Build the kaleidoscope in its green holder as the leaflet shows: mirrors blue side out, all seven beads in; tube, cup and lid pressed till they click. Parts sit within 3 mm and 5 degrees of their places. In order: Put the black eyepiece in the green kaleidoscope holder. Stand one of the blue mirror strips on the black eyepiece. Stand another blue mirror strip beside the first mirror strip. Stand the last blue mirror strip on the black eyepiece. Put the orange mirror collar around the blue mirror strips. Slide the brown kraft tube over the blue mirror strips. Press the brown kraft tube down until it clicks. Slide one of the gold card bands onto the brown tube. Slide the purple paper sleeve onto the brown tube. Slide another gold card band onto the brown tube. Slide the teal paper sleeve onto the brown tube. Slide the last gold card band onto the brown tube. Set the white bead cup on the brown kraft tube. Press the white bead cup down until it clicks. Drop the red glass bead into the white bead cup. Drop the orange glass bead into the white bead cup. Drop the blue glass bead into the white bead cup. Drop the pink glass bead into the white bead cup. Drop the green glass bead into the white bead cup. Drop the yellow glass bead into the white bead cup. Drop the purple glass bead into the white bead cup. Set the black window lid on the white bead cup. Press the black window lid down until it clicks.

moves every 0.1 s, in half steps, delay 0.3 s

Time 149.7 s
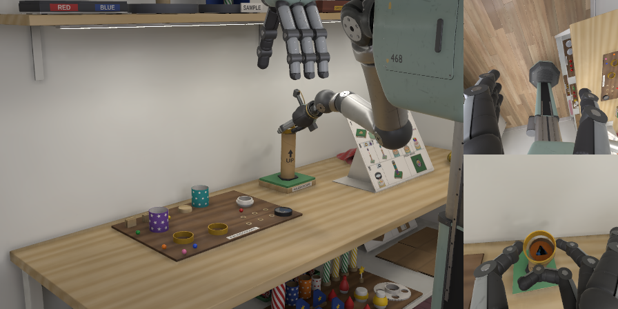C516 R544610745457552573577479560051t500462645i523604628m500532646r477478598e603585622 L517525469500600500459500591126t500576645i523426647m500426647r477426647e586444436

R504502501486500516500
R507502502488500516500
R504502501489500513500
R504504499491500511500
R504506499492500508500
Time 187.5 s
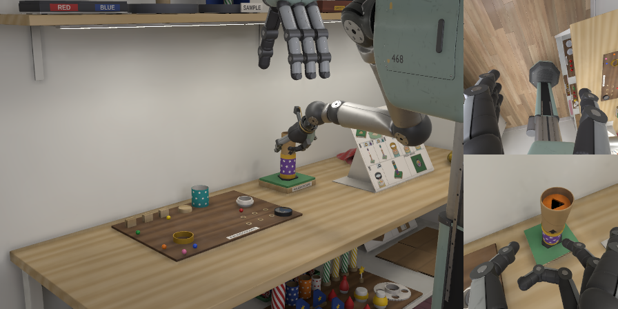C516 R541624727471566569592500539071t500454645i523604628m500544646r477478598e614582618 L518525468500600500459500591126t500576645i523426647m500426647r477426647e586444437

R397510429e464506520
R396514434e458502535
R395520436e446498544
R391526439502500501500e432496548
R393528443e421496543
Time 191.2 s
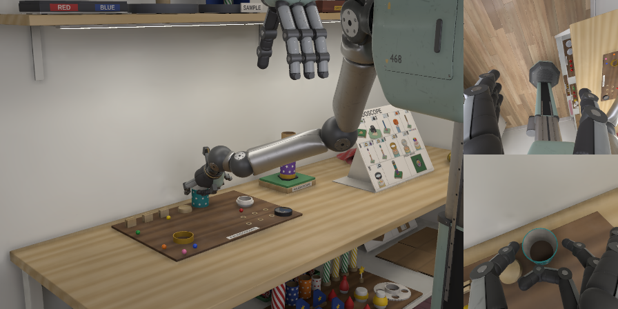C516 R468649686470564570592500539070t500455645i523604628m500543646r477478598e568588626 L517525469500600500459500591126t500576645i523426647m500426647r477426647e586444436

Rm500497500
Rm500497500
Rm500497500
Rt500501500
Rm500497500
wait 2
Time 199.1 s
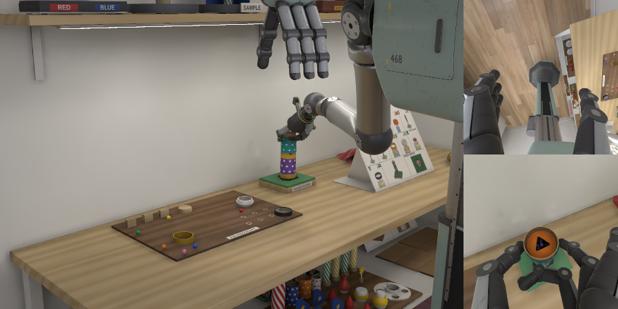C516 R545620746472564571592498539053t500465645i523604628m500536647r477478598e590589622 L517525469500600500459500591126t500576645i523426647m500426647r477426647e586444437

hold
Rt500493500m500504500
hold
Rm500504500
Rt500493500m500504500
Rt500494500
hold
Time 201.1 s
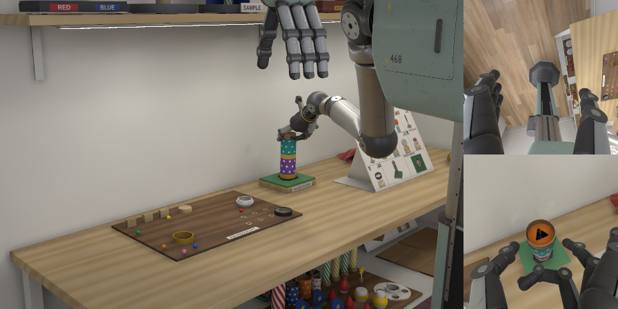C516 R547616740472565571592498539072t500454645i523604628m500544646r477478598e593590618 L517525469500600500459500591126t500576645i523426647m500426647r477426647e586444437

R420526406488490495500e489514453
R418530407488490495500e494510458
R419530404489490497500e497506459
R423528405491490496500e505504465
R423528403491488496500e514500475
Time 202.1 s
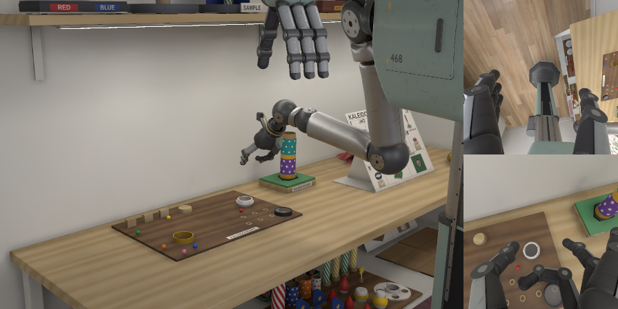C516 R511625688466577554584500554072t500454645i523604628m500544646r477478598e594595595 L517525468500600500459500591126t500576645i523426647m500426647r477426647e586444436

R433532394498490501500e503490555
R434530392499490502500
R437530393501490502500
R438532391502492501500
R440530390502492501500e428506524
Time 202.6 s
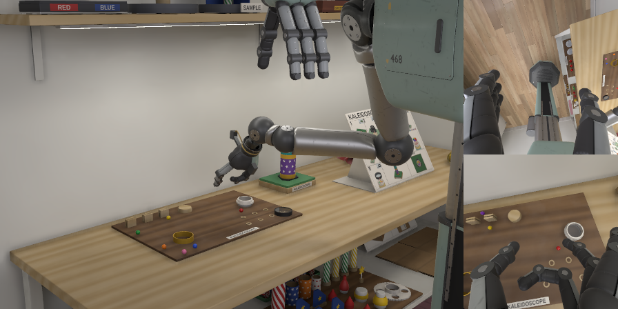C516 R491634660461578549579500561072t500454645i523604628m500544646r477478598e600592606 L517525468500600500459500591126t500576645i523426647m500426647r477426647e586444437

R438530391502492501500e422510503
R439530393503492503500
R439528395503492503500
R450522410502492501500
R463514434502494501500e452506468
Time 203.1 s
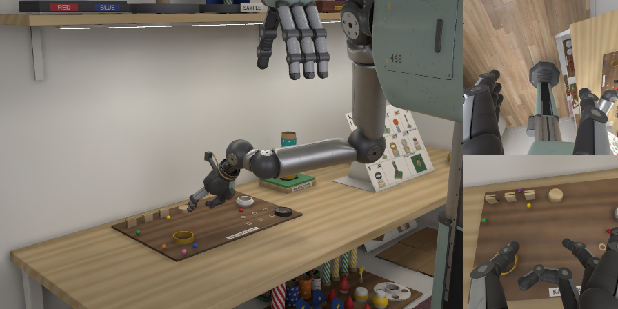C516 R473643630456576548574500568072t500454645i523604628m500544646r477478598e584593614 L517525468500600500459500591126t500576645i523426647m500426647r477426647e586444437

R482508466
R495500491
hold
hold
hold
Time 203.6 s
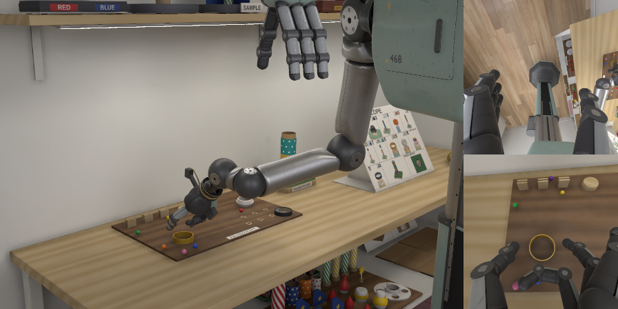C516 R462648612452574548570499571072t500454645i523604628m500544646r477478598e569595604 L517525468500600500459500591126t500576645i523426647m500426647r477426647e586444436

hold
hold
hold
R502500501
hold
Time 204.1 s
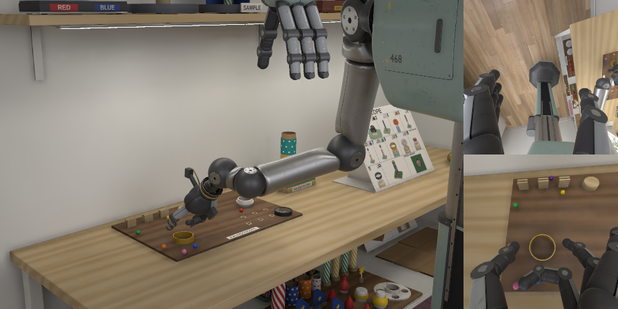C516 R462648612452574547570500571072t500454645i523604628m500544646r477478598e569595604 L517525468500600500459500591126t500576645i523426647m500426647r477426647e586444436

hold
hold
R502512501
R503528503
R503534503
R501532504
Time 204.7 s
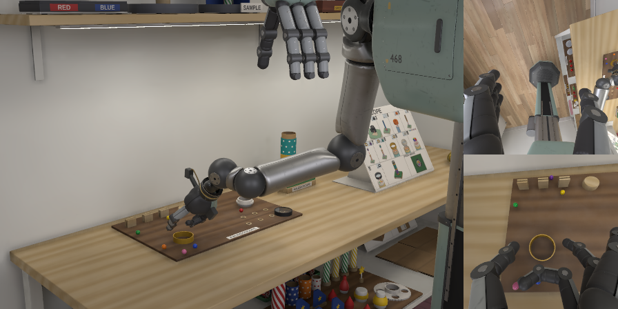C516 R462648612452574547570500571072t500454645i523604628m500544646r477478598e569595604 L517525468500600500459500591126t500576645i523426647m500426647r477426647e586444436

R502528501
R502524499
R502512499
R502502499
hold
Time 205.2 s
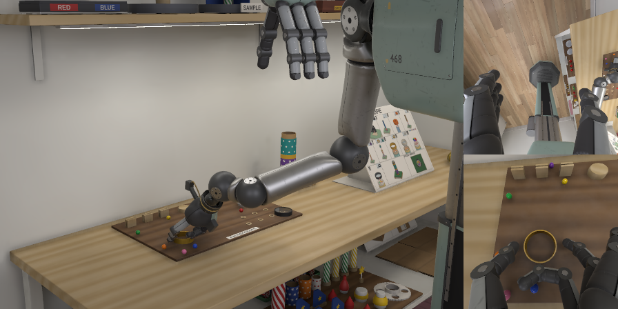C516 R462657613452574547570500571072t500454645i523604628m500544646r477478598e570596602 L517525468500600500459500591126t500576645i523426647m500426647r477426647e586444436

hold
Rt500506500m500496500
Rt500507500
Rm500496500
Rm500496500
Rm500496500
hold
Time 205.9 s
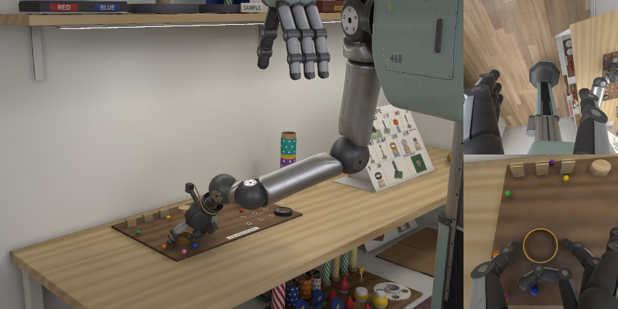C516 R462658613452574547570500571068t500456645i523604628m500542646r477478598e571596601 L517525468500600500459500591126t500576645i523426647m500426647r477426647e586444436

Rm500497500
Rm500497500
Rm500497500
hold
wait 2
R507474509
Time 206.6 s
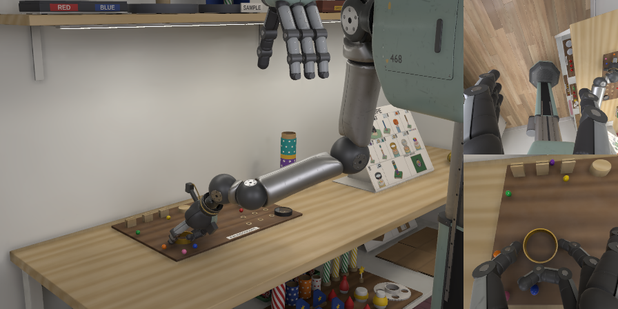C516 R462658613452574547570500571059t500458645i523604628m500536647r477478598e571596601 L517525468500600500459500591126t500576645i523426647m500426647r477426647e586444436

R514448519e504496530
R531440552502502499500e522490550
R550444583503504497500e545486558
R559446598504504499500e558480558
R559448600504504499500e565478552
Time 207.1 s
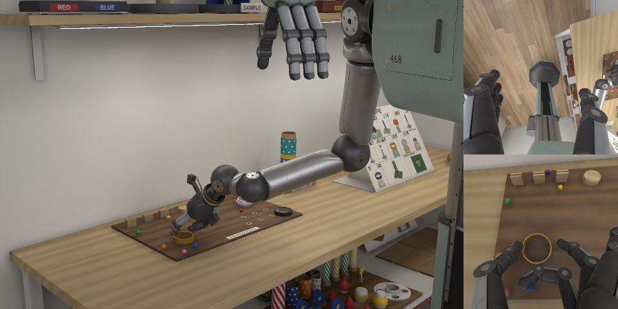C516 R464651616452574547570500571056t500461645i523604628m500535647r477478598e572596604 L517525468500600500459500591126t500576645i523426647m500426647r477426647e586444436

R561450597504504499500e566476544
R561448599504504499500e571476532
R559448600504504499500e572478513
R559450600504504499500
R559448600504504499500
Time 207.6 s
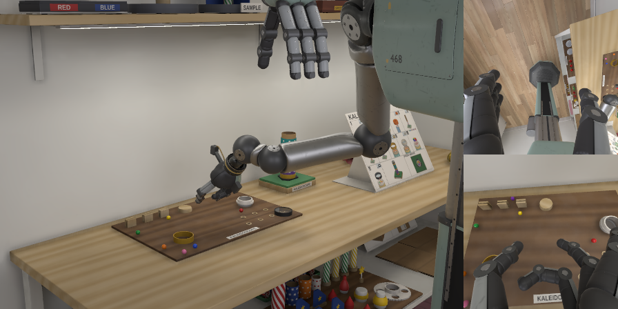C516 R480637643455573552573496568056t500461645i523604628m500535647r477478598e589590619 L517525469500600500459500591126t500576645i523426647m500426647r477426647e586444436

R562446601504504501500e544502458
R559448600506504500500e522508454
R561446605506504498500e499516451
R563448605504504499500e475520457
R564454602504504499500e458520476
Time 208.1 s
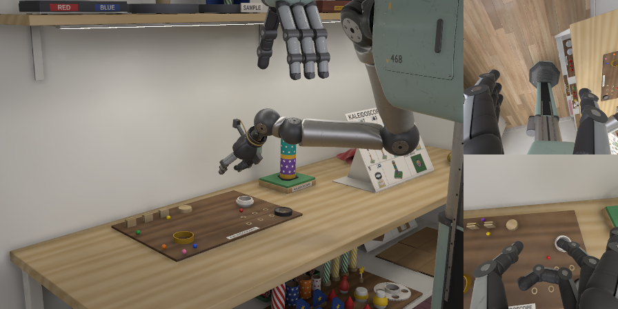C516 R496623671458572556575493565056t500461645i523604628m500535647r477478598e605587614 L517525468500600500459500591126t500576645i523426647m500426647r477426647e586444437

R567458604503506497500e447518496
R569462605503506497500e443510520
R572466609501508496500e452500543
R572472609501508496500e464490558
R569478605501510496500e481482564
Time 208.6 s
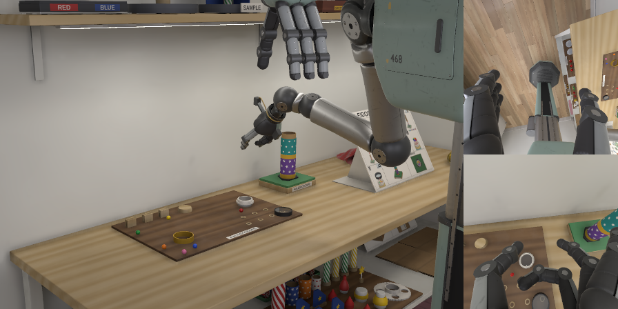C516 R513611700462571560578490562056t500461645i523604628m500535647r477478598e598592605 L517525468500600500459500591126t500576645i523426647m500426647r477426647e586444437

R571484605498510494500e492476569
R571486605498510494500e502468572
R569490599500510494500e511464568
R558500579501510496500e518470549
R537512552501506498500
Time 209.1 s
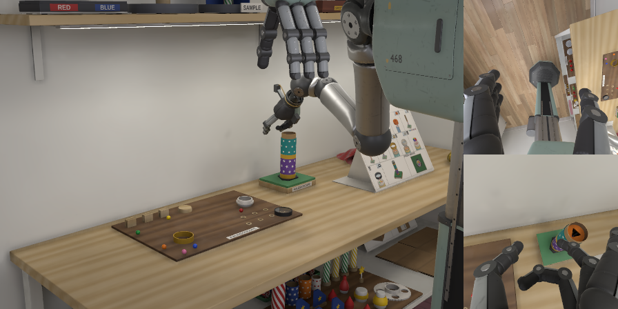C516 R533606729470573562582487555056t500461645i523604628m500535647r477478598e589589621 L517525469500600500459500591126t500576645i523426647m500426647r477426647e586444436

R520510526501504498500
hold
hold
hold
hold
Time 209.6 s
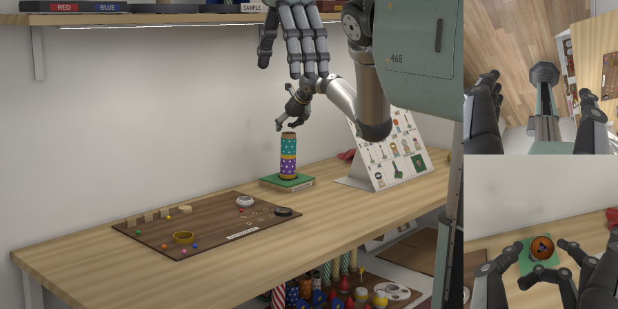C516 R543608745476574563585484550056t500461645i523604628m500535647r477478598e592582632 L517525469500600500459500591126t500576645i523426647m500426647r477426647e586444436

hold
hold
hold
R503498497
hold
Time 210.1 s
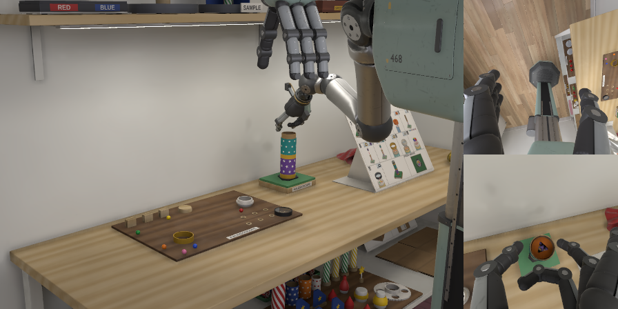C516 R543607745476573564585484550056t500461645i523604628m500535647r477478598e592582632 L517525469500600500459500591126t500576645i523426647m500426647r477426647e586444436

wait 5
Rt500495500m500504500
Rt500494500
Rm500504500
Rt500496500m500504500
Rm500504500
Rm500504500
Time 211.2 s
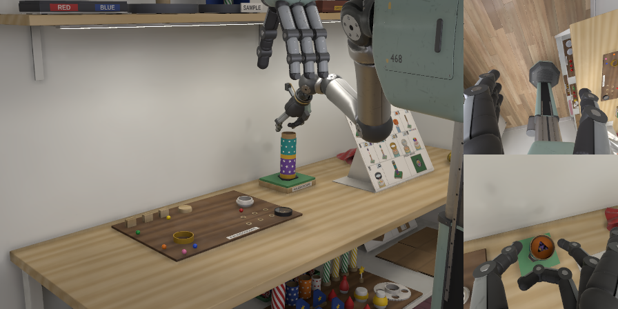C516 R543607745476573564585484550061t500458645i523604628m500537647r477478598e592583632 L517525469500600500459500591126t500576645i523426647m500426647r477426647e586444436

Rm500504500
hold
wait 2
R482492482501496502500
R460486461502492506500
R440484440502488508500
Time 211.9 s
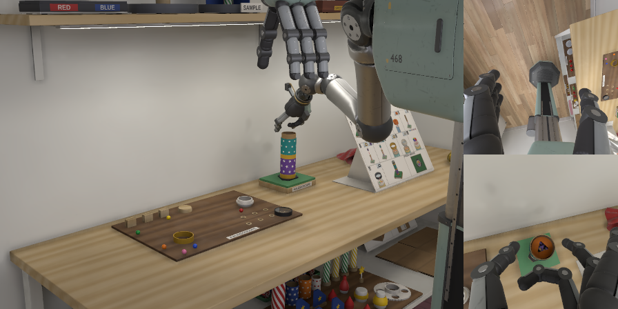C516 R543607745476573564585484550071t500455645i523604628m500544647r477478598e592583632 L517525469500600500459500591126t500576645i523426647m500426647r477426647e586444436

R424486422504486507500e484526459
R421492412504488507500e493524452
R426502407502488508500e496524447
R431512403500490506500e503522445
R434522400499492504500e516518446
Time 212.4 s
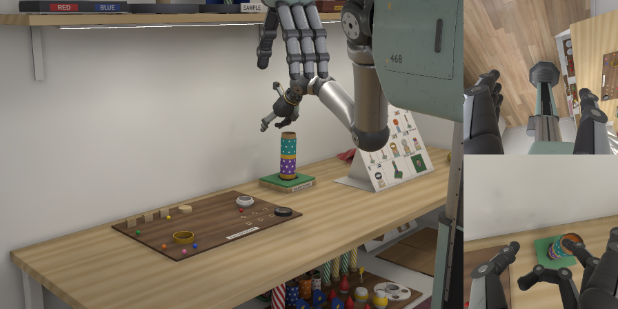C516 R528605730467570563581487557071t500455645i523604628m500544647r477478598e589587625 L517525468500600500459500591126t500576645i523426647m500426647r477426647e586444436

R441528400497494505500e528510451
R446534397497496503500e539502460
R447540394496496501500e544496473
R450542398496496501500e545490491
R450542396496496501500e541486511
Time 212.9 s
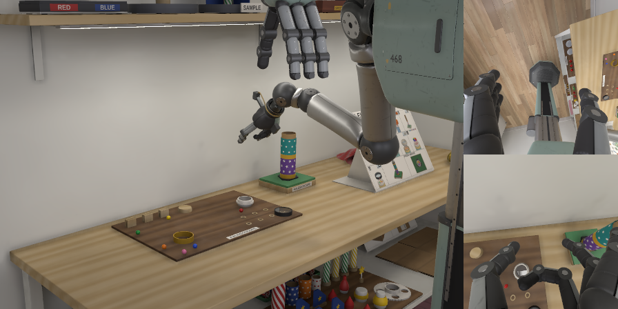C516 R509610703459569560577491563071t500455645i523604628m500544647r477478598e592592610 L517525469500600500459500591126t500576645i523426647m500426647r477426647e586444437

R450542396496496501500e527484528
R450542396496496501500e509486541
R450542398496496501500e490488546
R452542397496496501500e469494544
R451542393496498501500e450500537
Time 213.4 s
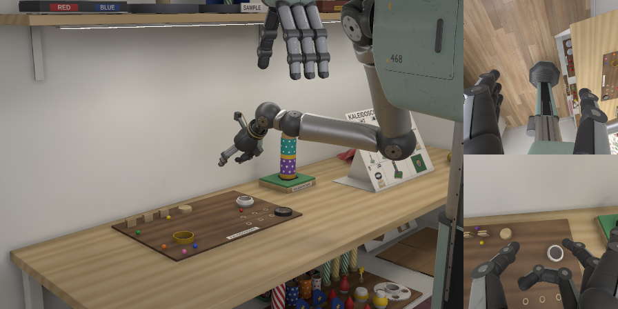C516 R494622675457571556575493566071t500455645i523604628m500544647r477478598e602590610 L517525468500600500459500591126t500576645i523426647m500426647r477426647e586444437

R450542398496498501500e437508520
R450542398496496501500e428514504
R451540400496498501500e427518485
R450540396496498499500e424522467
R451538400496496499500e431522453
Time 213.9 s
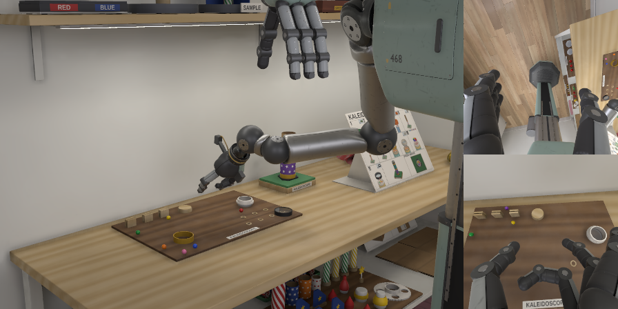C516 R479634646455572552573496569071t500455645i523604628m500544647r477478598e593588621 L517525469500600500459500591126t500576645i523426647m500426647r477426647e586444437

R453538399496496501500e436520443
R462532415496498501500e450514448
R470522438496498501500e461510459
R484512467
hold
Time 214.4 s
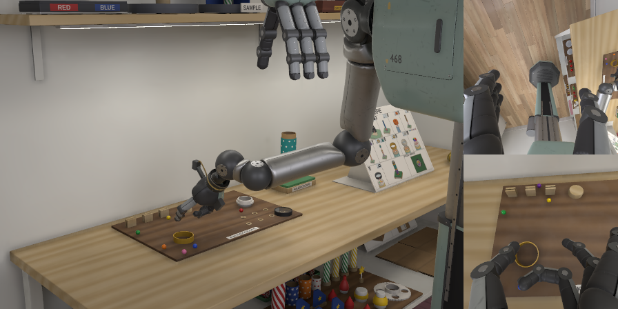C516 R465645618453574548571499571071t500455645i523604628m500544647r477478598e574594611 L517525468500600500459500591126t500576645i523426647m500426647r477426647e586444436

hold
hold
hold
R502498499
hold
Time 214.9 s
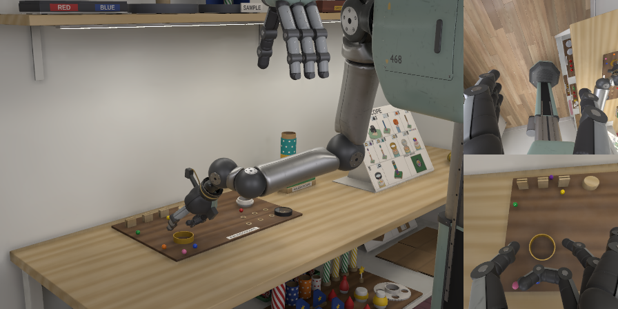C516 R462648612452574547570500571071t500455645i523604628m500544647r477478598e569595606 L517525469500600500459500591126t500576645i523426647m500426647r477426647e587444436

hold
hold
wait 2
R501498502
hold
hold
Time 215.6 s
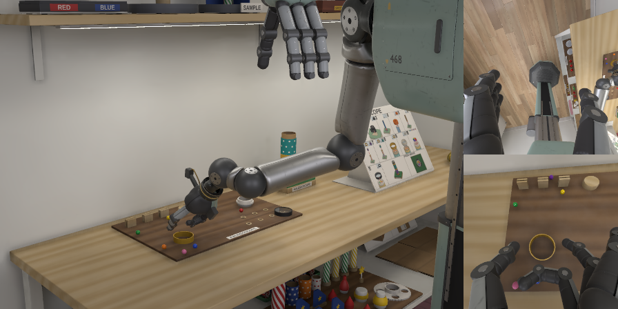C516 R462648612452574547570500571071t500455645i523604628m500544647r477478598e569595606 L517525468500600500459500591126t500576645i523426647m500426647r477426647e586444436

hold
R502518501
R501540504
R503548503
R502540501
R502522499
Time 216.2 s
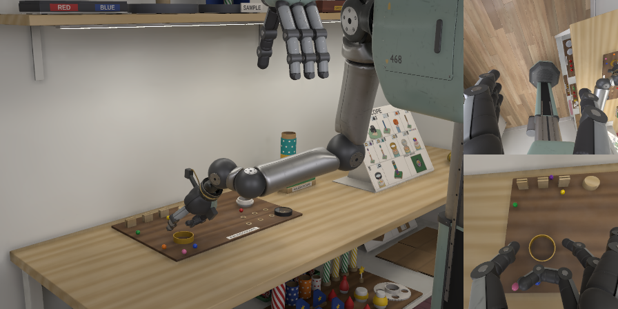C516 R462649613452574547570500571071t500455645i523604628m500544647r477478598e569595605 L517525468500600500459500591126t500576645i523426647m500426647r477426647e586444436

hold
hold
Rt500499500
hold
hold
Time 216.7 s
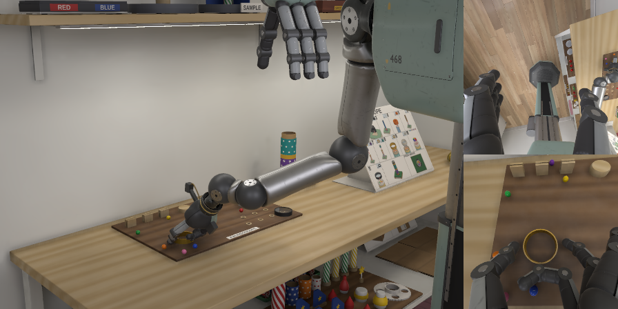C516 R462658613452574547570500571071t500455645i523604628m500544647r477478598e570596602 L517525468500600500459500591126t500576645i523426647m500426647r477426647e586444436

Rt500507500m500496500
hold
Rm500496500
Rt500504500m500496500
Rm500496500
hold
Rm500497500
Rm500497500
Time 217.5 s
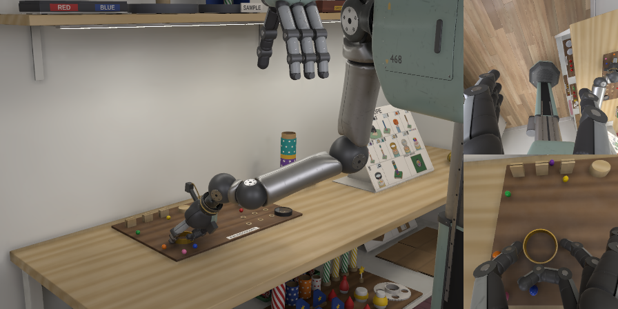C516 R462658613452574547570500571061t500461645i523604628m500540647r477478598e570596602 L517525468500600500459500591126t500576645i523426647m500426647r477426647e586444436

Rm500497500
Rm500497500
hold
Rm500498500
Rt500502499m500497500
Rm500496500
R502496501
R502486501
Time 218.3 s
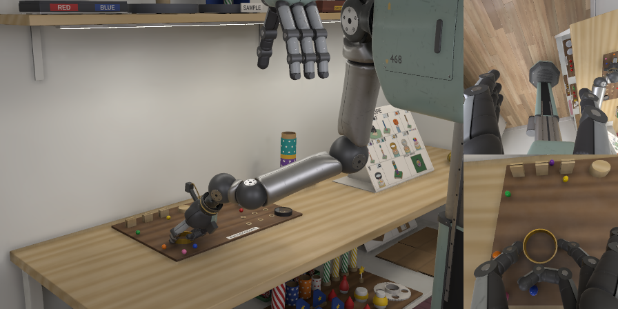C516 R462658613452574547570500571055t500462645i523604628m500534647r477478598e570596602 L517525468500600500459500591126t500576645i523426647m500426647r477426647e586444436

R502476499e495496512
R502470499t500502500
R502472499t500503500
R502482499
hold
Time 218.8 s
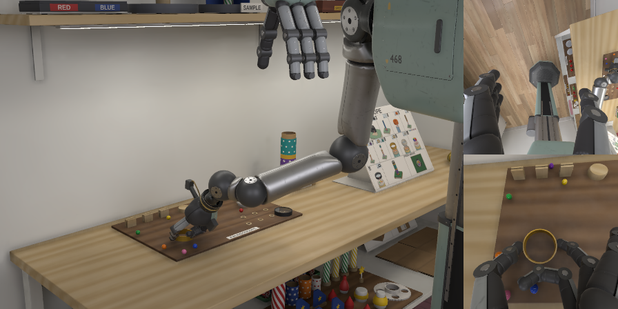C516 R462656613452574547570500571053t500462645i523604628m500533647r477478598e570596603 L517525468500600500459500591126t500576645i523426647m500426647r477426647e586444436

hold
hold
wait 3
R515486523
R530472548502502499500
R545460572504502499500e541488551
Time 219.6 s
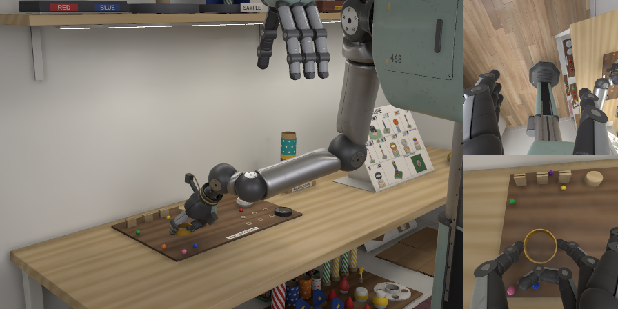C516 R462652613452574547570500571052t500463645i523604628m500533647r477478598e570595605 L517525468500600500459500591126t500576645i523426647m500426647r477426647e586444436

R556454590504504499500e554482560
R560452595502504499500e563478553
R559450598504504499500e567476546
R558450596504504499500e567476531
R558450596504504499500e571478515
